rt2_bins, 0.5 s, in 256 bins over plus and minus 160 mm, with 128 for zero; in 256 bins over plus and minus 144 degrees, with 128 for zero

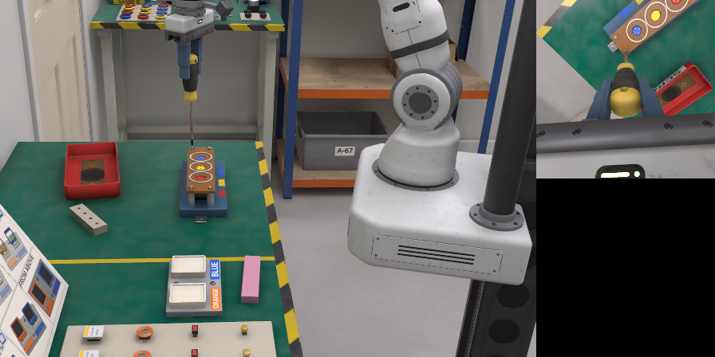R 538 -102 234, 1 0 -100, 29 96 0, 31. Base. Camera 135 1241 691, 15 -88 -45, -98 -19 4

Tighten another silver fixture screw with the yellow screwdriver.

0 127 131 128 128 128 183 254 128 128 128
